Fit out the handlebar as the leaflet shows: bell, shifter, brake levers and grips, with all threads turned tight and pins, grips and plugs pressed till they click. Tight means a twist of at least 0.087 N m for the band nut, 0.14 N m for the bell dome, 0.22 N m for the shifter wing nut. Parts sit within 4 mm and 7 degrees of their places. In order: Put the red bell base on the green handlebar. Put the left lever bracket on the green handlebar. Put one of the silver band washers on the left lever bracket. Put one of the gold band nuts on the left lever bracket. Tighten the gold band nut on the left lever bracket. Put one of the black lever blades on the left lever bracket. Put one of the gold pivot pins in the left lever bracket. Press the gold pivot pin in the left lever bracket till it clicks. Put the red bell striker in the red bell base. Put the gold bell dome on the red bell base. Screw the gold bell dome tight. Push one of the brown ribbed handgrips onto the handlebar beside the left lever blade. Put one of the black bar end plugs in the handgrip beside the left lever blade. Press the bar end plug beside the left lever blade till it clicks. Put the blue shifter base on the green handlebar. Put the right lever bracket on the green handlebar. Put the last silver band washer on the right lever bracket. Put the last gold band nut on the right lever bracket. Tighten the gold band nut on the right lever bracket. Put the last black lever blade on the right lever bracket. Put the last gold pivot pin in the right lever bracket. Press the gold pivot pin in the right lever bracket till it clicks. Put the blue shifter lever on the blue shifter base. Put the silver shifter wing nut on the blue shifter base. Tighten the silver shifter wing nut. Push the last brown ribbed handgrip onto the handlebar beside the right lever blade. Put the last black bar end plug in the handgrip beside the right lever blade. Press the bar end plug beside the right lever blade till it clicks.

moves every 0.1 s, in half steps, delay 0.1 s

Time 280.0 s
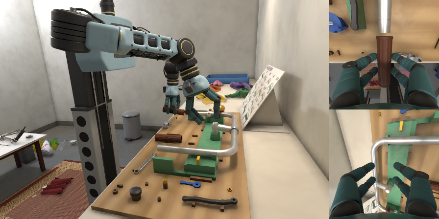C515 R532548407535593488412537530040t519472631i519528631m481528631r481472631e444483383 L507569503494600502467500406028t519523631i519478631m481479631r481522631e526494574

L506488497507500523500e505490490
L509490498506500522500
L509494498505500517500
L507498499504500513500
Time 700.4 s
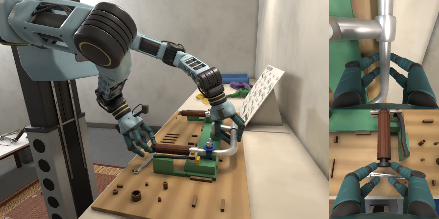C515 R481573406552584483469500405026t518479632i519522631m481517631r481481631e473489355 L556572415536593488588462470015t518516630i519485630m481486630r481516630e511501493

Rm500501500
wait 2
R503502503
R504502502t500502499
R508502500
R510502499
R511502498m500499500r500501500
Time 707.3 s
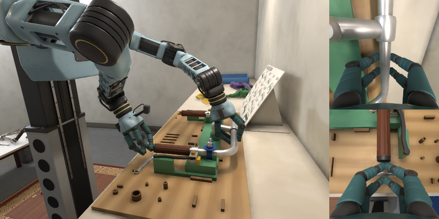C515 R481573406547587484469500405000t518498629i519507630m481505631r481496631e472487353 L556572415536593488588462470015t518516630i519485630m481486630r481516630e511501493

Rt501526481
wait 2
R508502503i500460466m500460464r500540463
R504502504t500526481
R497502506r500541463
R491502508m500459464
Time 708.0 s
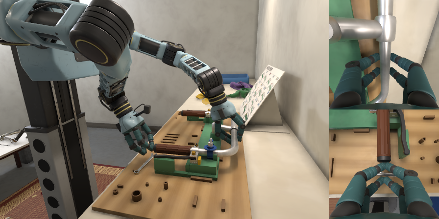C515 R481573406547587484469500405000t519498629i519507630m481505631r481496631e472487353 L556572415536593488588462470015t518516630i519486630m481486630r481517630e511501493

R487502509
R485502508i500460466
Rm500459463
hold
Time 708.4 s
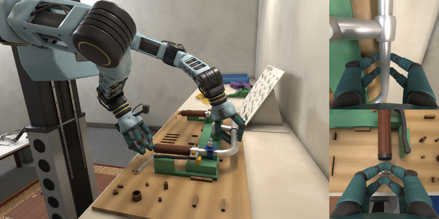C515 R480573407548587484469500405000t519498629i519507630m481505631r481496631e473488354 L556572415536593488588462470015t518516630i519485630m481486630r481517630e511501493

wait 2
Rt500524483i500463470m500462467r500538467
Rt500518488i500469478m500468476r500532476
Rt500512492i500477486m500476484r500524484
Rt500506496i500486492m500485491r500515491
Rt500500499i500497497m500495496r500505496
Rt500499500i500500499m500498498r500502498
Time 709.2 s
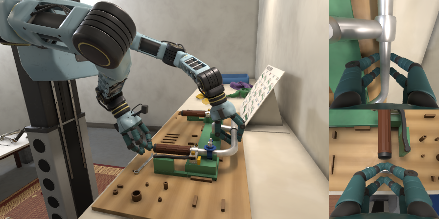C515 R479573407548587484469500405000t519496629i519507630m481506631r481494631e472489354 L556572415536593488588462470015t518516630i519485630m481486630r481516630e511501493

Rt500499500
hold
R497500503r500503498
R497492503t500511494i500483491m500482489r500518489
R497480503500500503500t500521485i500469476m500468474r500532474
R501458501505502514500t500523483i500466472m500465469r500535469
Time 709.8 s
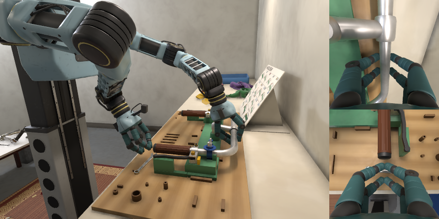C515 R479573407548587484469500405000t519496629i519507629m481505629r481495629e472488354 L556572415536593488588462470015t518516630i519485630m481486630r481516630e511501493

R506436500510502532500t500516489i500474481m500473479r500527479
R514418498517500555500t500493503i500506503m500507502r500494502
R521408497524500570500t500492503i500507503r500493502
R521412500525500569500t500492503i500507503m500507502r500493502
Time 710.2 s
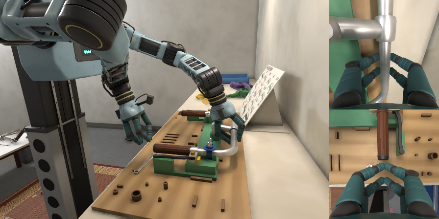C515 R480563406530595488469498405000t519494629i519508629m481507629r481493629e470480347 L556572415536593488588462470015t518516630i519485630m481486630r481516630e511501493

R520428504523500555500t500496501i500503501r500496501
R512454508517500536500t500499501i500500501m500502501e470472465
R508476506t500496500i500503500m500505500r500495500e481486479
Rt500508495i500485492m500486492r500514492e487492485
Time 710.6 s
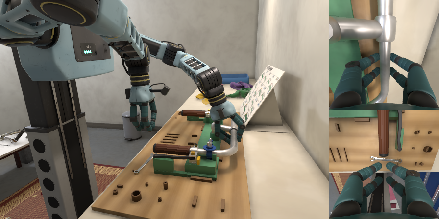C515 R482553406502600499469499405008t519488631i519512631m481512631r481488631e465471339 L556572415536593488588462470015t518516630i519485630m481486630r481516630e511501493

Rt500521488i500469479m500469480r500531480
Rt500528482i500461468m500461469r500539469
Rt500520487i500472477m500471477r500529477
Rt500513492i500479485m500478485r500522485 Lt500483493i500525487m500529483r500469482
Rt500507496i500487492m500486491r500514491 Lt500493498i500510496m500512495r500487495
Rt500501499i500496497m500495497r500505497 Lt500501500i500499500m500499500r500501500
Rt500495502i500506502m500505501r500495501 Lt500503500i500497500m500497500r500503500
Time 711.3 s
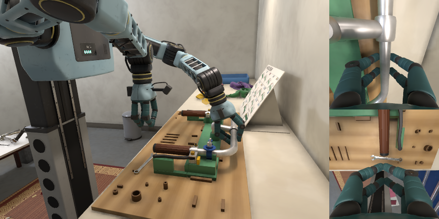C515 R482552406500600500469500405000t519493627i519504626m481505627r481495627e465470339 L556572415536593488588462470016t518517630i519485630m481485630r481517630e511501493

Rt500493503i500508503m500507503r500493503 Lt500505500i500496500m500496500r500505500
Rt500495502m500506502r500494502 Lt500508500i500491500m500491500r500507500
Rt500508497i500490495m500489495r500511495 Lt500506501i500492501m500492501
Rt500521488i500472481m500471481r500529481 Lr500504501
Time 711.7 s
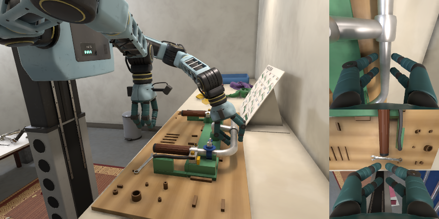C515 R482552406500600500469500405007t519487630i519510629m481511629r481489629e465470339 L556573415536593488588462470030t518524630i519478630m481479630r481523630e511501493

Rt500526483i500465471m500464471r500535471
Rt500519488i500472478m500471477r500529477
Rt500513493i500480486m500478485r500521485 Lm500499500
Rt500507497i500488493m500486492r500513492
Rt500501499i500497498m500495497r500504497
Rt500495502i500506503m500505502r500495502
Rt500493503i500509504m500508503r500492503
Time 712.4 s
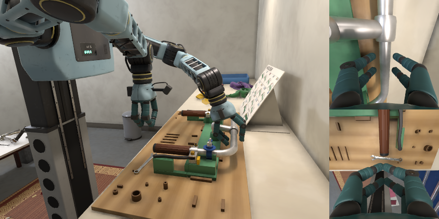C515 R482552406500600500469500405000t519492627i519504626m481506626r481494626e465470339 L556573415536593488588462470035t518526631i519475631m481474631r481526631e511501493

hold
Rt500505498i500494497m500493497r500507497 Lt500503500i500496500m500496500r500503500
R499498496500502500500t500502499i500497498m500496498r500504498 L496494504t500505500i500495500m500495500r500505500
R501496486500506500500t500486502i500514503m500513503r500487503 L493482507r500504500
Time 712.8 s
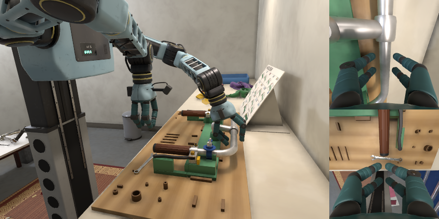C515 R482552406500600500469500405002t519490629i519508627m481508627r481492627e465470339 L556573415536593488588462470038t518527631i519473631m481473631r481527631e511501493

R506488468500512500500t500472503i500531504m500531504r500469504 L485462511500498500500
R509482448500518500500t500474502i500530503m500531503r500470503 L480442513
R511476433500524500500t500485500m500520501 L471420516
R513472423499528499500i500509500r500491500 L464402520
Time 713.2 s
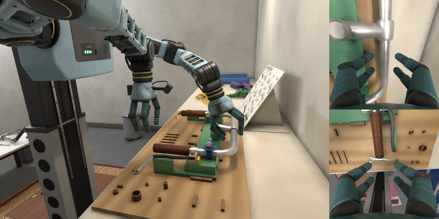C515 R483550400500600500463500407054t519463631i519534631m481534631r481466631e461469335 L554566416536593488588462471045t518531631i519470631m481470631r481530631e512500496

R515472419499528499500t500499500m500503500r500497500 L460396534501504501500
R516470417497530500500i500501500 L461400552506510503500
R516470417499530501500m500499500 L469420585511522506500
R515470416499530501500m500499500r500501500 L481442615517532509500
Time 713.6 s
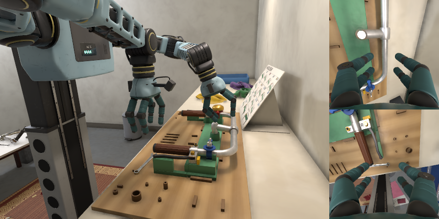C515 R486545386500600500449500414062t519461631i519539631m481539631r481461631e451467327 L548550421535593488587463468045t518531631i519470631m481470631r481530631e513494504

R517470414499530501500 L489462643521542511500
R515470416500528500500t500501500i500499500e422494465 L493474655522548512500
R515470419499528499500 L496482664521552514500e458462609
R513472423497526500500 L497484665521552514500
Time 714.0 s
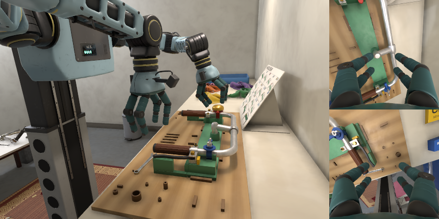C515 R489540372500600501435500424061t519461631i519539631m481539631r481461631e440466321 L546544442528595491579471446045t518531631i519470631m481470631r481530631e510488521

R511476435497522500500 L497484668519552515500
R509482451499518501500 L497484668518554516500
R506490471 L497484668516554518500
L497486668515554516500
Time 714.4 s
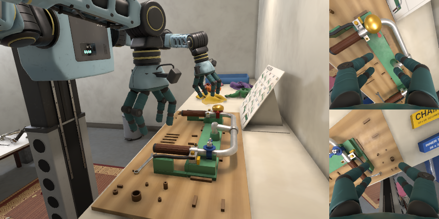C515 R490536362500600500427500432061t519462631i519538631m481539631r481461631e433465318 L546541468519598494562483423045t518531631i519470631m481470631r481530631e500482539

L497486668515554516500
L497486668512554516500
L498486664511554517500
L497486657509552516500
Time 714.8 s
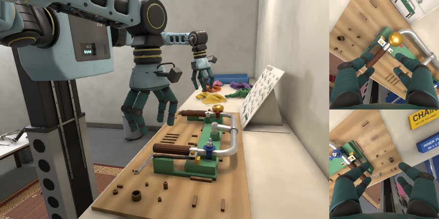C515 R491536361500600500426500433061t519462631i519538631m481539631r481461631e432465318 L545538494509600497537494407045t518531631i519470631m481470631r481530631e488479551

L497490633508544515500
L497492603505534512500
L497496565
L500498535503510503500
